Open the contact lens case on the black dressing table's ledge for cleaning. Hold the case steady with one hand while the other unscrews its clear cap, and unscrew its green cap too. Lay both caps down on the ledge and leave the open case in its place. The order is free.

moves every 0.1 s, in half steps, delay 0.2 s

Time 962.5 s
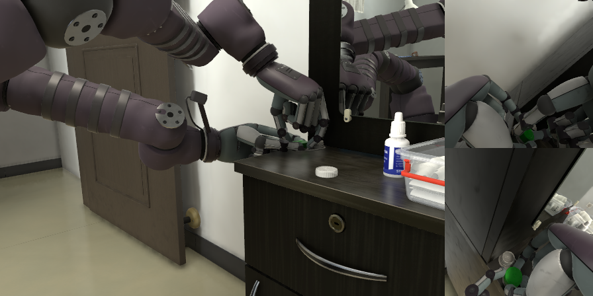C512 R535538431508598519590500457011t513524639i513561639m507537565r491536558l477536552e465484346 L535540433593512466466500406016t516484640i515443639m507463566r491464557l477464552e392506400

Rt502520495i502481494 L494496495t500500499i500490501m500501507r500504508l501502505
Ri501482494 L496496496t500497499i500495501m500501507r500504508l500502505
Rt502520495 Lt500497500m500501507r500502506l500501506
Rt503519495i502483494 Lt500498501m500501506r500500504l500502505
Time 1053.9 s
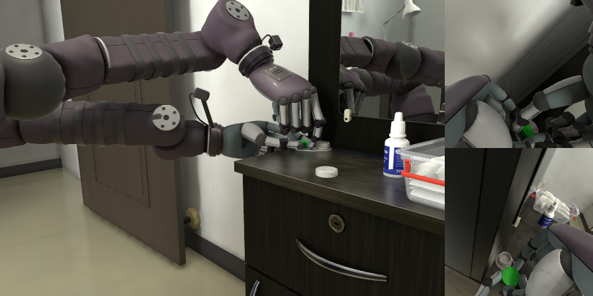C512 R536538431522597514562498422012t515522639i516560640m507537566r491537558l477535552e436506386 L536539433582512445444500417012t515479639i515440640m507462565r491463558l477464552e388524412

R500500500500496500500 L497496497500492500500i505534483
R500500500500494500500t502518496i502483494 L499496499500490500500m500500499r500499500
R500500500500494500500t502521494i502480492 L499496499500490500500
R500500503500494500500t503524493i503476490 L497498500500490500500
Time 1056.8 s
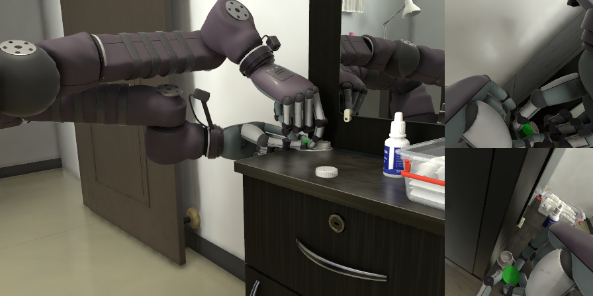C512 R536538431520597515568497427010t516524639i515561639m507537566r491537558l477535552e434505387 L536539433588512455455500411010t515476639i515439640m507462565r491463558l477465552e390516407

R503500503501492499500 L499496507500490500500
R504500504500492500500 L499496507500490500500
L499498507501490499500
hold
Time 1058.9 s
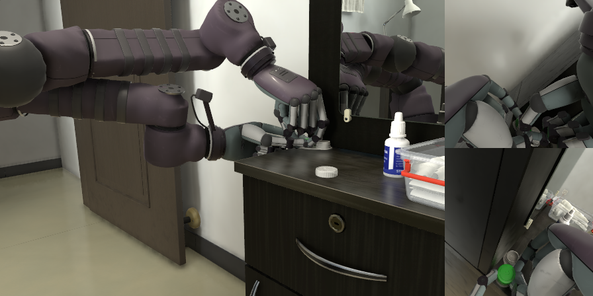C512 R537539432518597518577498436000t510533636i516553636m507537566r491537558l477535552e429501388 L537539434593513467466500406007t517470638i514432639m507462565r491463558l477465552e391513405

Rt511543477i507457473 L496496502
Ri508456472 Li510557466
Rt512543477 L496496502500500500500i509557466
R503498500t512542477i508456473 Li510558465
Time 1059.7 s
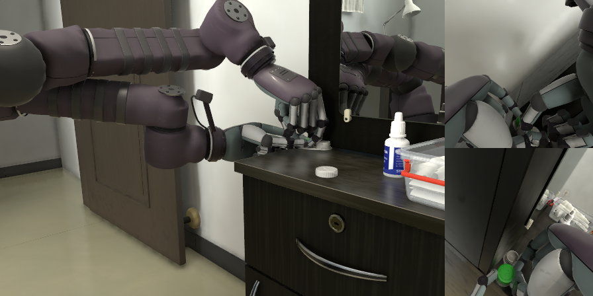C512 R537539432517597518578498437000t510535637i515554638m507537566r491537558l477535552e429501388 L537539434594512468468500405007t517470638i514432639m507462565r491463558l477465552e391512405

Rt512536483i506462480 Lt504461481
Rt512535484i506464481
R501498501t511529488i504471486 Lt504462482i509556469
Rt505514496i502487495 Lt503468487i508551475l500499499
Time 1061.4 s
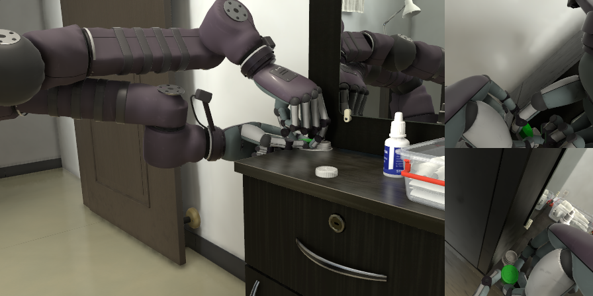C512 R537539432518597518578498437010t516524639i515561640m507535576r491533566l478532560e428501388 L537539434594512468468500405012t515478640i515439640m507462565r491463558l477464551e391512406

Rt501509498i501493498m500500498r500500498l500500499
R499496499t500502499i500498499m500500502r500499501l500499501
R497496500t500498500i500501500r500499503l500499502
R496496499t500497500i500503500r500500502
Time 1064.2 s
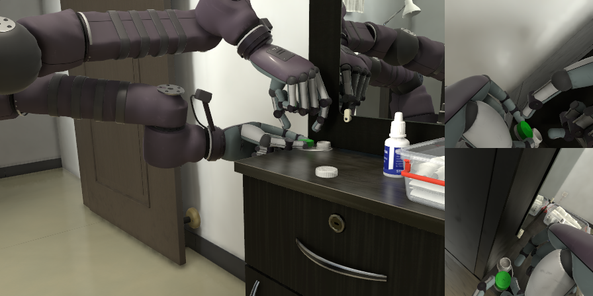C512 R535530431518597518578498437026t515513639i515571641m507535580r491533570l478532563e428497387 L536539434594512468468500405012t514479640i514440640m507462565r491463558l477464551e390512406

R490500493497514503500 L475498480500496500500e473484535
R488500492497516503500 L472498474500496500500e475480531
R488500492497518506500 L469496475500496500500t500482496i503518493
R488498492497516506500 L469496475500496500500
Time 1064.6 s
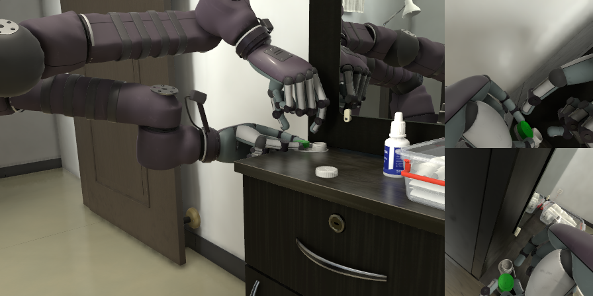C512 R534531430518597516573498432026t515513639i515571641m507535580r491533570l478532563e430499387 L533539431595512470470500405012t514478640i514440640m507462565r491463558l477464551e386509411

R488500492497516506500t500505501i500495500 L471496476501496499500
R487500491497516506500t500504500i500495499m500500499 L473498479
R487502491497516506500t500504500i500496500m499500500 L479498484t500487497i502514495
R488500492496518504500t500504499i500495499m500500499 L487498488500498500500t500495499i501505499
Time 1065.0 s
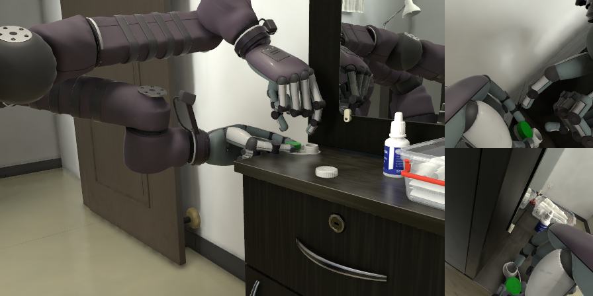C512 R533531429516598513567499425021t516516640i515567641m507535580r491533570l478532563e435501385 L529539428595512473472500404012t514478640i514440640m507462565r491463558l477464551e383505415

R488502492496516504500t500510498i501490497m500500497r500500497l500500497 Lt500501500i500499500
R485506492496516504500t500502500i500497499m501500500r500499500l500500499e549532479 Lt500503500i500497500
R487502488499516504500t500497501i500504501m500500501l500500501e542528481 Lt500505500i500495500
R492498482499518504500t499494501r500500502e528516487 Lt500505500i500494500m500502506r500502505l501502504
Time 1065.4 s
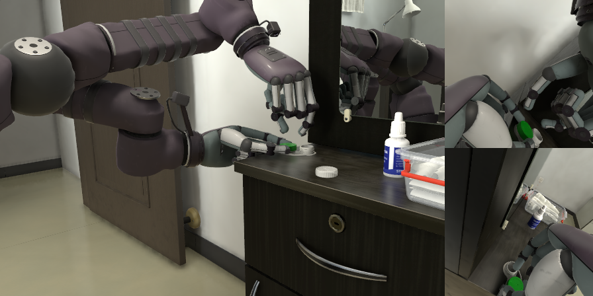C512 R531532428515598510560499420010t516523638i516560639m507535578r491533568l478532561e440504383 L527539426596512473473500404015t514480640i514438641m507462565r491463558l477464551e382504416

R496496480500516503500l500500501e514500491 Lt501503500i501496500m500501507r500504508l500502505
R492496490500512503500e498480496 L497496500t501500500m500501507r500504508l501504507
R487498499497508503500e493472496 L493496502m500500508r500502506l500503507
R486500504497506503500e497474492 L486494504m500501507r500501505l500501505
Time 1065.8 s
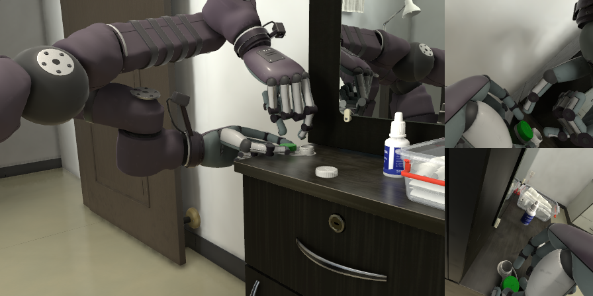C512 R531532425513599508553500415018t515517639i515566640m507535579r491532570l478532563e445507381 L527539426596512473473500404021t515485640i515432640m507464571r491466564l477466556e382504416

R487496505e500480492 L476494505l500500503
Re498486493 L468492509m500500502l500500502
L462492509m500500501
L461492510
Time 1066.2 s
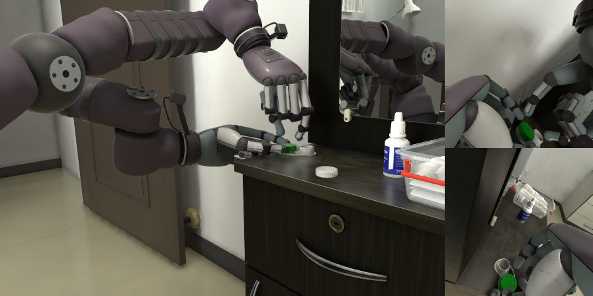C512 R529532426512599506549500413018t515517639i515566640m507535579r491532570l478532563e445502380 L524539427596512474473500404020t515484640i515432640m507465579r491468570l478468562e379502418

L464492510
L471494509
L480494504
hold
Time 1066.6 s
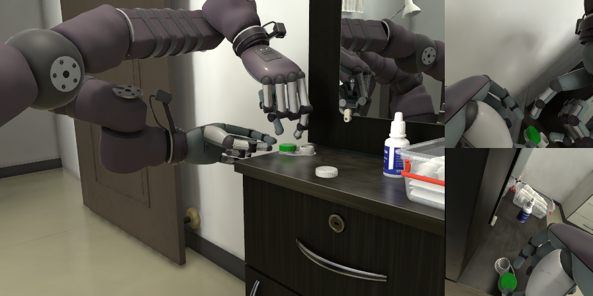C512 R529532426512599506549500413018t515517639i515566640m507535579r491532570l478532563e445502379 L519538429596512474473500404020t515484640i515432640m507465580r491468570l477468563e375500422

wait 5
L499498501
hold
hold
hold
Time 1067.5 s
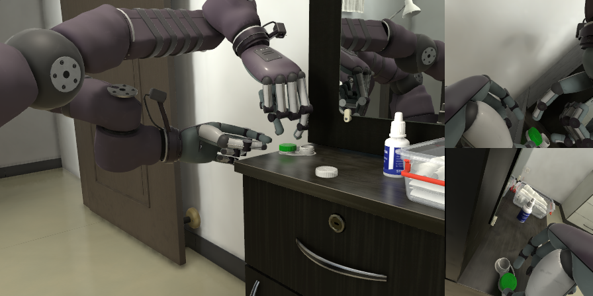C512 R529532426512599506550500413018t515517639i515566640m507535579r491532570l478532563e445502379 L518538429596512473473500404020t515484640i515432640m507465580r491468570l477468563e374499423

R494502500501498499500e490480502
R494504497e481456497
R494506495501496499500
R495508487501496499500
R497512489
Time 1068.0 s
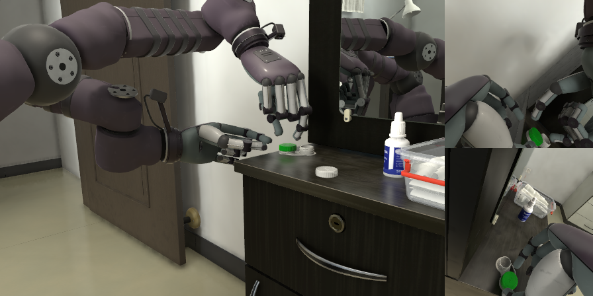C512 R529533426512599507551500414018t515517639i515566640m507535579r491532570l478532563e443496379 L518538429596512473473500404020t515484640i515432640m507465580r491468570l477468563e374499423

R497516492500496500500
R498516496
R499518499
R497514500
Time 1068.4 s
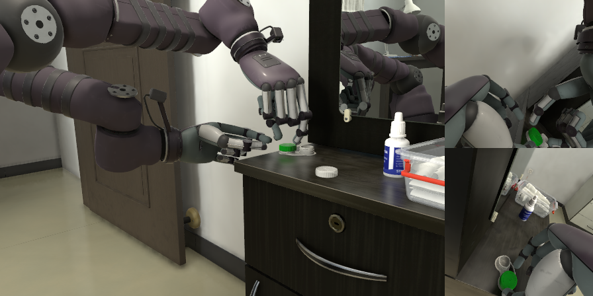C512 R528535425512599507552500415018t515517639i515566640m507535579r491532570l478532563e440489377 L518538429596512473473500404020t515484640i515432640m507465580r491468570l477468563e374499423

R497512500
hold
hold
hold
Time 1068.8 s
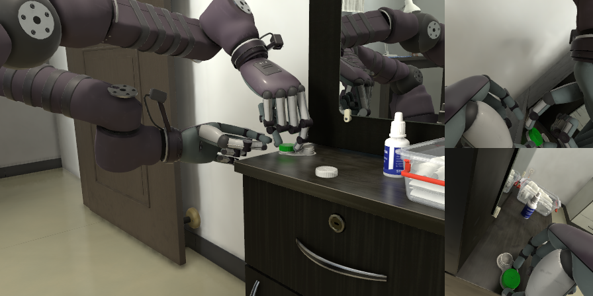C512 R529538425512599507553500415018t515517639i515566640m507535579r491532570l478532563e440489377 L518538429596512473473500404020t515484640i515432640m507465580r491468570l477468563e374499423

Rt500506500i499496500
hold
Ri500496500
Rt501500500i500499500
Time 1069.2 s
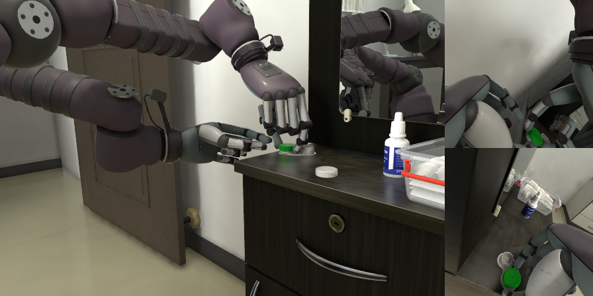C512 R529538425512599507553500415015t515520639i515564640m507535579r491532570l478532563e440489377 L518538429596512473473500404020t515484640i515432640m507465580r491468570l477468563e374499423

Rt500505499i501493498m500500499r500500499l500500499
Rt501511498i502487496m500500496r500500496l500500497
Rt501515497i502484495
Rt501515497m500500496r500500496l500500497
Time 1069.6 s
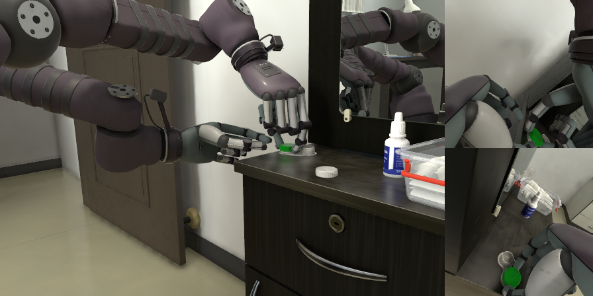C512 R529538425512599507553500415012t515522639i515563640m507535579r491532569l478532562e440489377 L518538429596512473473500404020t515484640i515432640m507465580r491468570l477468563e374499423

Rt501516496i501485495m500500496r500501496l500501497
Rm500500496l500501497
Rm500500496r500501497l500501497
Rm500500496r500501497l500501497
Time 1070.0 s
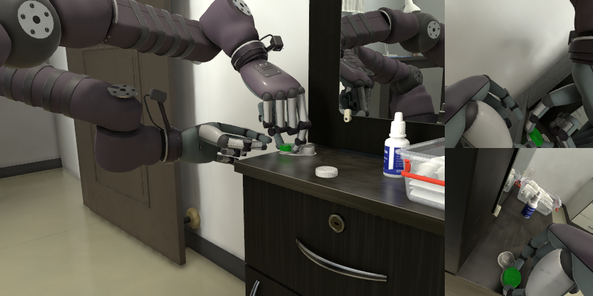C512 R529538425512599507553500415011t515523639i515562640m507535573r491533563l478533557e440489377 L518538429596512473473500404020t515484640i515432640m507465580r491468570l477468563e374499423

hold
Rm500501497r500501497l500501497
hold
Rm500501498r500501498l499501498
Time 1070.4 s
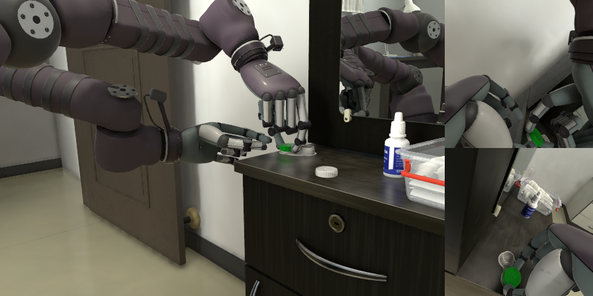C512 R529538425512599507553500415011t515523639i515562640m507535568r491534560l478534554e440489377 L518538429596512473473500404020t515484640i515432640m507465580r491468570l477468563e374499423

Rm500502498r500502498l499501499
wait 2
R498498496500492500500 L500498500500502500500
R500498494500484500500
R500496492501472499500 L499498501500504500500
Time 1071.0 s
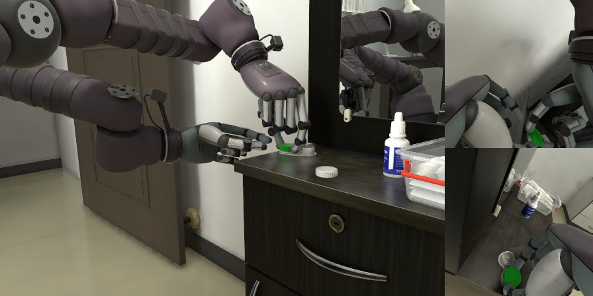C512 R529538425512599507553500415012t515523639i515562640m507538566r491537557l477535552e440489377 L518538429596512473473500404020t515484640i515432640m507465580r491468570l477468563e374499423

R501496490501462499500 L497498500499506499500
R501496487500456500500 L499498501499508499500
R501498487500452500500 L499498501500508500500
R501498487499452499500 L499498501500508500500
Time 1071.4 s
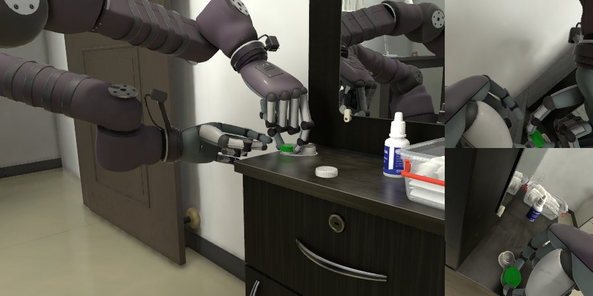C512 R529538424511599509563500422012t515523639i515562640m507538566r491537557l477535552e437481374 L518538429595512472471500404020t515484640i515432640m507465580r491468570l477468563e374499423

R501498487500450500500 L499496499500506500500
R501496487500450500500 L499498499500506500500
R501496487501450499500 L499498499500506500500t500499500
R501496487501452499500 L499498501500506500500t500494499i500505499m500500499r500500499l500500499
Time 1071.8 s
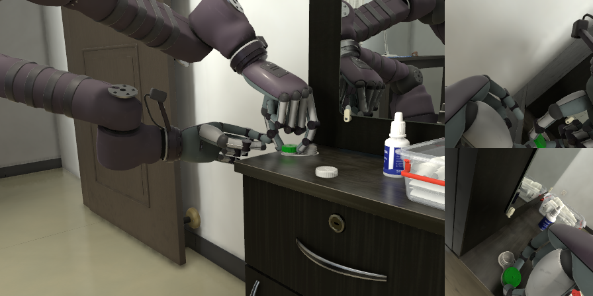C512 R529538422508599511581500442012t515523639i515562640m507538566r491537557l477535552e434470367 L518538429594512468467500406020t515484640i515432640m507465580r491468570l477468563e373500424

R501498490501452499500 L499498501500508500500t500499500i500501500m500500501r500500501l501500500
R502498489500452500500 L499498501500508500500t500494499i500506499m500500499r500500499l500500499
R501498490500452500500 L499498501500508500500t500502501i500499501m500500501r500500501l500500501
R502496489500452500500 Lt500502500
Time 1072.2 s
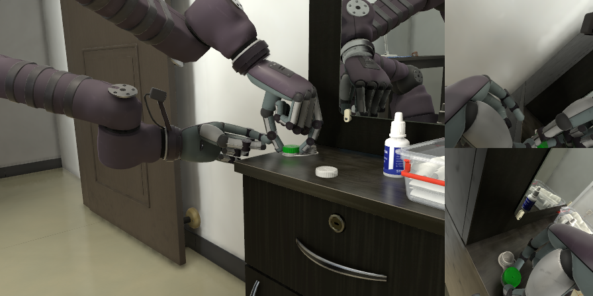C512 R530538421505599513594500466012t515523639i515562640m507538566r491537557l477535552e433463359 L518538429593512464464500407015t515480639i515435640m507465579r491468570l478468562e372501425

R502496491500452500500 L497498500500506500500
R502496491501450499500 L499498499500506500500
R502498491500450500500 L499498501500508497500
R501498493500450500500 L500498500500508497500
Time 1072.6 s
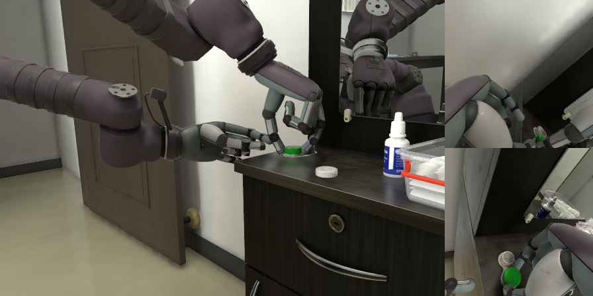C512 R530538419501599514600500496012t515523639i515562640m507538566r491537557l477535552e436458350 L518538429591513460460500408017t515482639i515435641m507465580r491468570l478468563e372502426

R501498493500452500500 L499498501499508499500
R501498493500452500500 L499496501500506500500
R501498493500452500500 L499498501500506500500
R501498496501452501500t499515497l500501500 L499498501500506500500
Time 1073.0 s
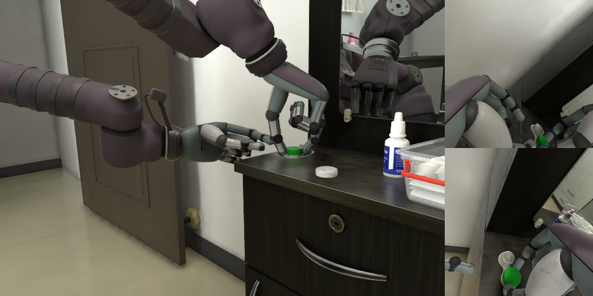C512 R530538418497599513598500520012t515523639i515562640m507538566r491537557l477535552e439457344 L518538429589512457457500410018t515482639i515435641m507465580r491468570l478468563e371503427

R501496496501452501500 L499498501500508500500
R501496496501452499500 L499498499500508500500
R501498496501450499500 L499498499500508500500
R500498497500450500500 L499498499500506500500
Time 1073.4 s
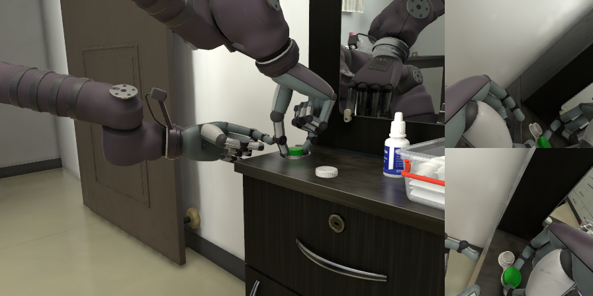C512 R531538417494599512589500546012t514523639i515562640m507538566r491537557l477536552e445458337 L518538429588512454453500411018t515482639i515435641m507465580r491468570l478468563e371504428

R501498499500450500500 L499498501500506500500
R500498500500450500500 L499498501500506500500
R500498500500450500500t502515496 L499498501501508499500
R500496500500452500500 L499496501
